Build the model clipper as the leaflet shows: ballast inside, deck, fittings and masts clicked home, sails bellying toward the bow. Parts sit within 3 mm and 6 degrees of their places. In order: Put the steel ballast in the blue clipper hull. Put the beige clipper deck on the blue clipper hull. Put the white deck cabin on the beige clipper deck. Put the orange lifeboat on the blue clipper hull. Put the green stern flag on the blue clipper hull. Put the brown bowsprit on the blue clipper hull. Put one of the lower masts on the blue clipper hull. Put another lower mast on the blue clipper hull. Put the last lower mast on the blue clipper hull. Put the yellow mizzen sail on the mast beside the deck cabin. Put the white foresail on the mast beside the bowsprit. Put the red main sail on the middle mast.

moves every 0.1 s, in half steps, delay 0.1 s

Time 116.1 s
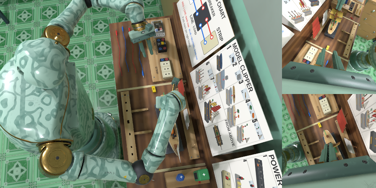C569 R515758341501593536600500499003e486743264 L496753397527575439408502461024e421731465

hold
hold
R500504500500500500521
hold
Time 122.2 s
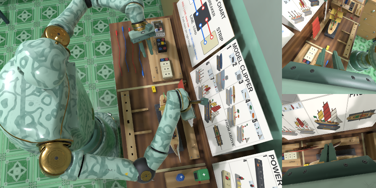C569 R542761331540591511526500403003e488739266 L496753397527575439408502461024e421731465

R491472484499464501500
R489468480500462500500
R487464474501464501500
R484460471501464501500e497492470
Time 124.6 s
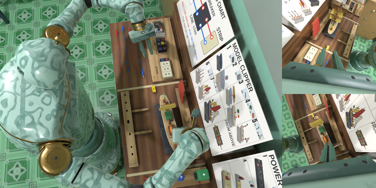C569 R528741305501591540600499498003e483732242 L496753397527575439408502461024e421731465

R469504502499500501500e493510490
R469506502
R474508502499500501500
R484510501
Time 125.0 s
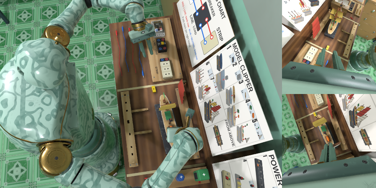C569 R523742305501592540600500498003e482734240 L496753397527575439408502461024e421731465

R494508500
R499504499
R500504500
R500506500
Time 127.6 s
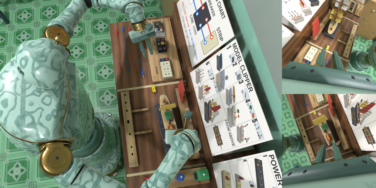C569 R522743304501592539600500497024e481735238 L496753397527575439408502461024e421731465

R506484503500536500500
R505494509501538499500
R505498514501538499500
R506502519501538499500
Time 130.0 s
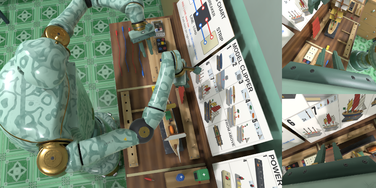C569 R539760364541591497494499400024e486724301 L496753398527575439408502461024e421731465

R500500500501500499500
hold
R499502499
R494516500
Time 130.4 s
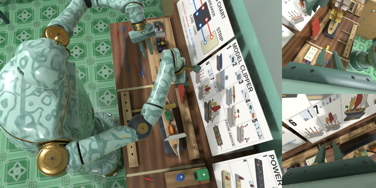C569 R539760365542591497492500400024e485723302 L496753397527575439408502461024e421731465

R490530498
R490532498
R494526500501500499500
R496516501
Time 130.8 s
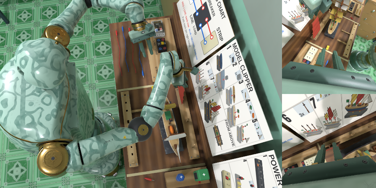C569 R538765365542591497493500400024e485727301 L496753397527575439408502461024e421731465

hold
hold
hold
R499498499500500500476
hold
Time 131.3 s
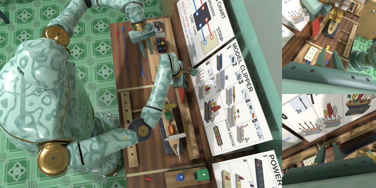C569 R537768366542591497493500400024e485728301 L496753397527575439408502461024e421731465

hold
hold
R500492500
R500482500
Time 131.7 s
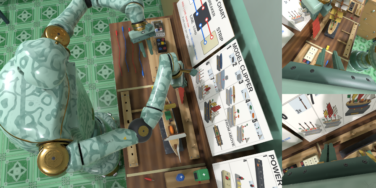C569 R537768365542591497493500400003e485728301 L496753398527575439408502461024e421731465

R500474500
R499472499
R497462500500496500500
R499442501500488500500
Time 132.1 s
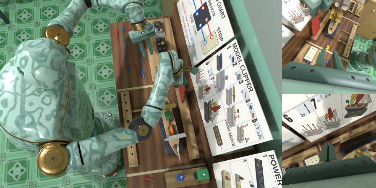C569 R537763366542591497493500400003e486726301 L496753397527575439408502461024e421731465

R500426503500478500500
R500418503499468501500
R499420501499462501500
R499430499500462500500
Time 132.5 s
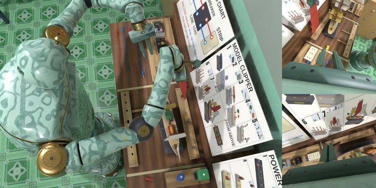C569 R537748366542591503508500400003e487719300 L496753397527575439408502461024e421731465

R496438490500462500500
R494442481500462500500
R491444470501462501500
R489446459501464501500
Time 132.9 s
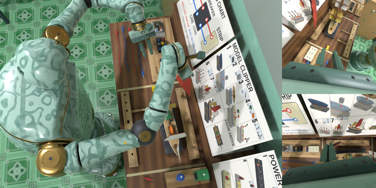C569 R536735364539591515537500407003e489714294 L496753398527575439408502461024e421731465

R486452447500464500500
R484454439499462501500
R483458429499462501500
R480462420499462501500
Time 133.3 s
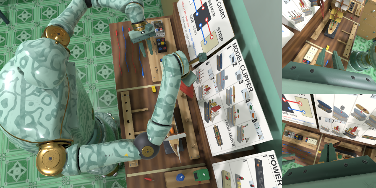C569 R534724354534591526561500421003e492712282 L496753397527575439408502461024e421731465

R479470421500462503500
R480480428500462503500
R483492437499462501500
R485502446499464501500
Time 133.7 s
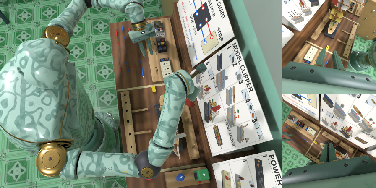C569 R529717337525591534581500442003e492712267 L496753397527575439408502461024e421731465

R486512453499462501500e496528469
R487524460499462501500
R489534467499462501500
R490544474499462501500
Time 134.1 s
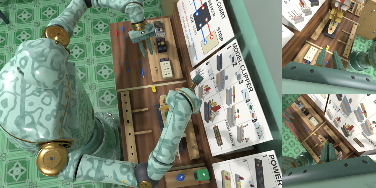C569 R526719327515591539594499467003e491718259 L496753397527575439408502461024e421731465

R492552483499464501500
R493556490499468501500
R495544494499476501500
R496520498
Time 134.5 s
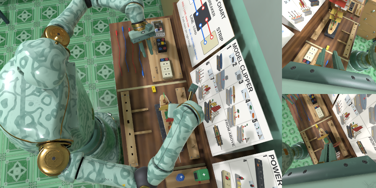C569 R525730323503591541600500493003e489727256 L496753397527575439408502461024e421731465

hold
R500498500500500500500
hold
hold
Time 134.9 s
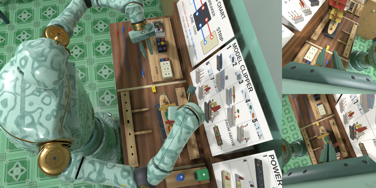C569 R525732323501591541600500498003e489729256 L496753397527575439408502461024e421731465

R483502499
R470504500
R469506499
R476508498
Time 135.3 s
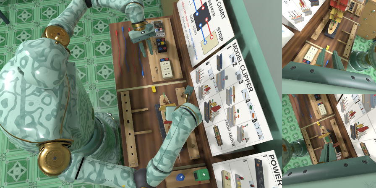C569 R522733323501591541600499498003e488730255 L496753397527575439408502461024e421731465

R487508498
R496506501
R499506501
R500506500
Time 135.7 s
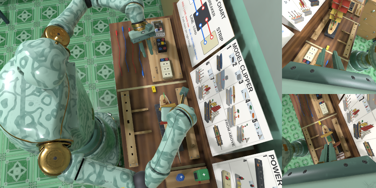C569 R519735323501591541600500498003e488731253 L496753397527575439408502461024e421731465

R499506499
R499504499
hold
hold
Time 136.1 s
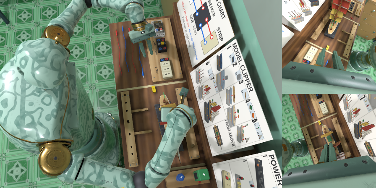C569 R519736322501591541600500498003e487732253 L496753397527575439408502461024e421731465

R499506501
R500514500
R499516499
R499514499
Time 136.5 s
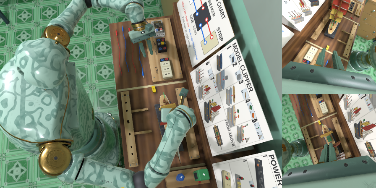C569 R519738323501591541600500498003e487734253 L496753397527575439408502461024e421731465

R499512499
R499510501
R499506501
hold
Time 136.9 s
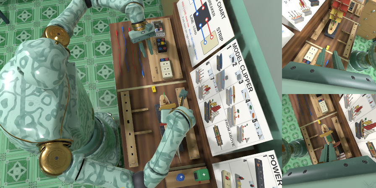C569 R519741323501591541600500498003e486736253 L496753397527575439408502461024e421731465

hold
R499500499500500500540
R500498500500500500540
R500498500500500500540
R499494499500500500540
R498474489500500500540
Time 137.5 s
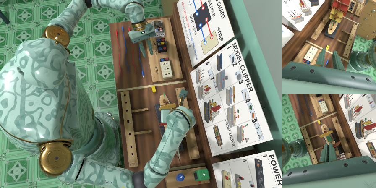C569 R519740323501591541600500498003e486736253 L496753397527575439408502461024e421731465

R498456477501502499540
R497458465509510497530e493490469
R497470456519520496500
R495476450523524495500
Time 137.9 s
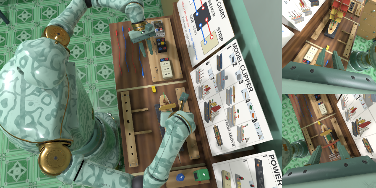C569 R518733317504589545600499493051e486732249 L496753398527575439408502461024e421731465

R495480447521524494500
R495482447521524494500
R496482449520524495500
R496480446521524497500
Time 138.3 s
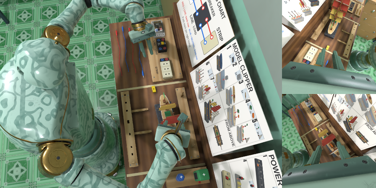C569 R517729306518580558597497474051e479739238 L496753397527575439408502461024e421731465

R496480446523524495500e465532465
R496482449520522495500e466532472
R497484456517520495500e470526479
R498490474510512496500
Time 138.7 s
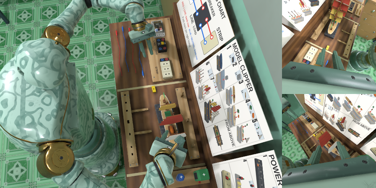C569 R517725294531569565590499457051e471746230 L496753397527575439408502461024e421731465

hold
R500500500 L500500500
hold
hold
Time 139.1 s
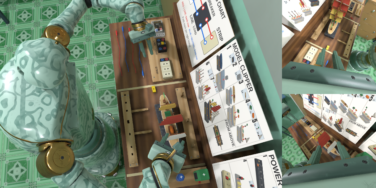C569 R517724292535567566589499454051e469748229 L496753397527575439408502461024e421731465

hold
hold
hold
hold
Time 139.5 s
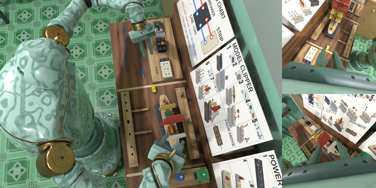C569 R517724292534567566589499454051e469748229 L496753397527575439408502461024e421731465

hold
hold
hold
hold
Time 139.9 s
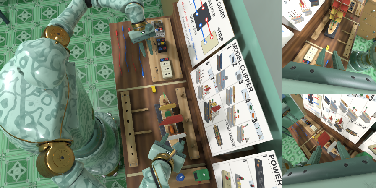C569 R517724292534567566589499454051e469748229 L496753397527575439408502461024e421731465

done
